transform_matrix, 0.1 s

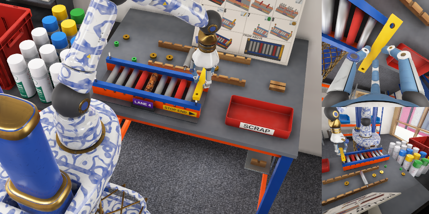R 421 -302 131, 0 1 -100, 7 -100 -1, 31, tips 0 -21 153, 21 13 148, -21 13 148. Base. Camera -529 -518 1077, 61 25 -75, 36 -93 -1
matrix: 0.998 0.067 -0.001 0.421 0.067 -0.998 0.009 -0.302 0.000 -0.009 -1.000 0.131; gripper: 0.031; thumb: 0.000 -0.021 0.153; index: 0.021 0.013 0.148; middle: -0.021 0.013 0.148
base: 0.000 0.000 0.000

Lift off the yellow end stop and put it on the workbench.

matrix: 0.999 0.050 -0.007 0.426 0.050 -0.999 0.020 -0.311 -0.006 -0.020 -1.000 0.128; gripper: 0.016; thumb: 0.000 0.013 0.138; index: 0.007 -0.012 0.136; middle: -0.009 -0.011 0.137
